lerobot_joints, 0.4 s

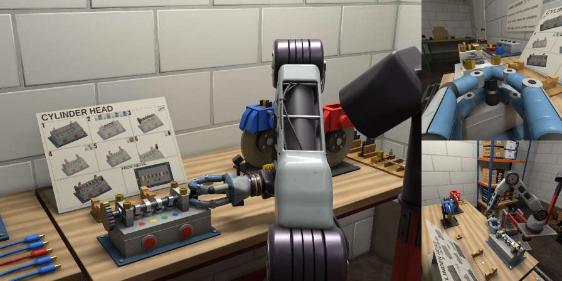R joints 102 41 120 74 93 -72, 471 -441 99, 100 8 -3, 8 -100 0, 0, tips 19 -4 144, 18 5 144, -18 16 146, -18 -16 146. Torso joints 277. Base. Camera 550 650 591, -11 -95 -30, -99 12 -1
{"j1.pos": 101.7, "j2.pos": 41.4, "j3.pos": 119.6, "j4.pos": 74.0, "j5.pos": 93.5, "j6.pos": -71.5, "grip.pos": 0, "thumb_x.pos": 19.1, "thumb_y.pos": -4.3, "thumb_z.pos": 143.8, "index_x.pos": 18.4, "index_y.pos": 4.7, "index_z.pos": 144.1, "middle_x.pos": -18.4, "middle_y.pos": 16.2, "middle_z.pos": 146.3, "ring_x.pos": -18.4, "ring_y.pos": -15.5, "ring_z.pos": 146.0, "t1.pos": 277.2, "forward.pos": 0.0, "left.pos": 0.0, "turn_left.pos": 0.0}

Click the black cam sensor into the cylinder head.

{"j1.pos": 102.0, "j2.pos": 40.5, "j3.pos": 119.7, "j4.pos": 73.6, "j5.pos": 93.2, "j6.pos": -70.7, "grip.pos": 0, "thumb_x.pos": 18.7, "thumb_y.pos": 3.2, "thumb_z.pos": 141.1, "index_x.pos": 18.4, "index_y.pos": -8.2, "index_z.pos": 138.3, "middle_x.pos": -18.4, "middle_y.pos": -1.5, "middle_z.pos": 139.4, "ring_x.pos": -18.4, "ring_y.pos": 1.3, "ring_z.pos": 139.1, "t1.pos": 277.1, "forward.pos": 0.1, "left.pos": 0.1, "turn_left.pos": 0.0}
